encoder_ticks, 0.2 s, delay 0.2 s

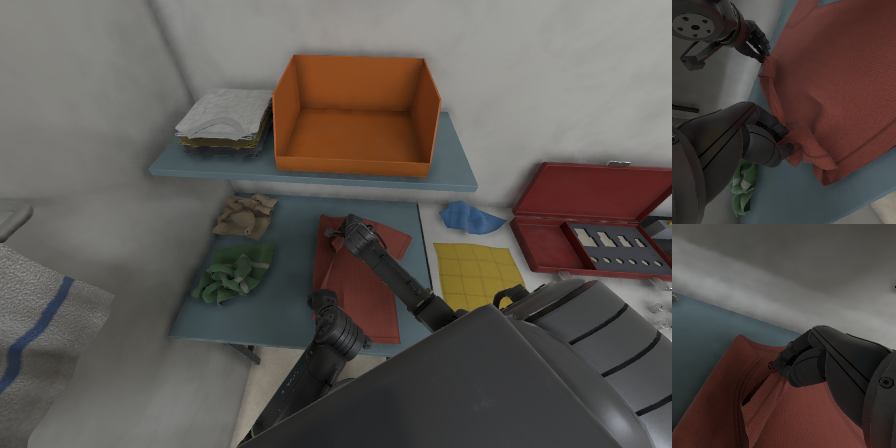R joints 3 18 -13 97 -14 -55 73, 541 -264 836, 37 18 -91, 71 -68 16, 0, tips 11 44 101, 19 47 106, 3 50 106, -11 41 103, -23 43 92. L joints 2 -3 -63 99 -36 -80 26, 334 -94 832, 18 32 -93, -87 49 0, 1, tips 14 -37 102, 18 -51 105, 4 -50 105, -11 -45 103, -24 -46 92. Torso joints 812. Base. Head -26 52. Camera 120 -34 1475, 56 -27 -78, -43 -90 0
2079,2254,1904,3148,1885,1426,2882,0,11,44,101,19,47,106,3,50,106,-11,41,103,-23,43,92,2067,2016,1328,3178,1644,1135,2339,1,14,-37,102,18,-51,105,4,-50,105,-11,-45,103,-24,-46,92,812,0,0,2048,1755,2634

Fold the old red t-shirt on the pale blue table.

2054,2264,1935,3129,1931,1451,2899,0,15,54,96,17,34,101,4,42,102,-11,41,103,-23,43,92,2055,1979,1296,3105,1551,1125,2354,0,15,-50,96,17,-40,101,4,-46,103,-11,-45,102,-23,-46,92,811,0,0,2048,1756,2634
